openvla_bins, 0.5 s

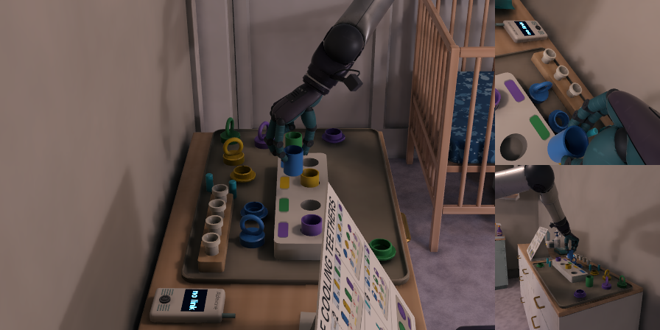R 91 -27 1473, 3 88 48, -94 19 -28, 32, tips 14 21 124, 24 68 126, 6 68 125, -10 41 57, -22 42 51. Base. Camera 839, -4 -87 -48

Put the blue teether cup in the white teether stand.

155 101 205 129 149 141 47 128 128 128 128 128 128 128 128 128 128 128 128 128 128 128 128 128 128
